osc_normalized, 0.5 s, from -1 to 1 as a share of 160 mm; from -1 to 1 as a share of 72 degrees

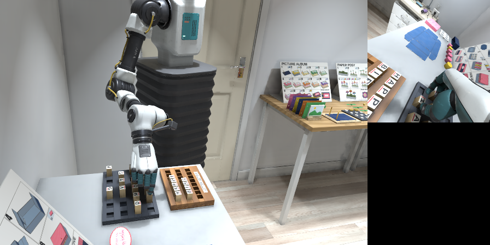R 451 -396 54, 5 -2 -100, 94 -34 5, 11, tips 15 28 125, 15 65 126, 7 43 74, -10 40 66, -22 39 59. Base. Camera 1031 -716 578, -73 55 -41, 57 82 7

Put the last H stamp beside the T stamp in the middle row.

[-0.007, 0.003, -0.140, 0.000, 0.000, 0.000, 0.96, 0.000, 0.038, 0.000, 0.006, -0.037, 0.000, 0.000, 0.000, 0.000, 0.000, 0.000, 0.000, 0.000, 0.000, 0.000, 0.000, 0.000, 0.000]
